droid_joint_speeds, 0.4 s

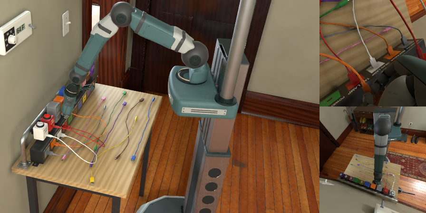R joints 5 59 95 6 -96, 632 -83 127, 27 -62 -73, 18 78 -60, 0, tips 23 37 107, 18 56 109, 6 45 63. Torso joints 856. Base. Camera 364 1462 1216, -10 -83 -55, -99 4 11

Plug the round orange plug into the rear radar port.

[0.00, 0.00, 0.00, 0.01, 0.00, 0.89, -0.007, -0.033, 0.008, -0.005, 0.033, 0.003, 0.000, -0.002, 0.012, 0.000, 0.000, 0.000, 0.000]
